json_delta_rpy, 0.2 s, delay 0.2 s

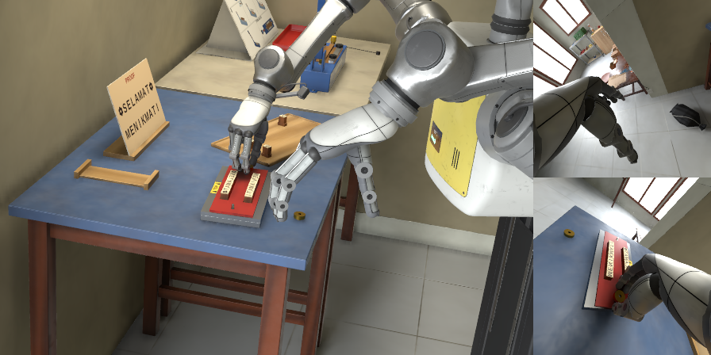R 411 -420 43, 0 0 -100, 62 78 0, 28, tips 15 29 134, 26 73 136, 7 73 135, -11 46 61. L 445 399 333, 0 0 -100, -100 0 0, 104, tips 9 10 133, 25 -112 135, 6 -113 135, -11 -113 131. Base. Camera 723 1407 815, -18 -90 -40, -98 15 9

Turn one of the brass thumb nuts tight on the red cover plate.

{"right": {"position": {"x": 0.3, "y": 0.1, "z": 2.2}, "rotation": {"roll": 0.1, "pitch": 0.0, "yaw": 18.8}, "grip": 0.28, "ring": {"ring_x": 0.0, "ring_y": -1.2, "ring_z": 4.4}}}
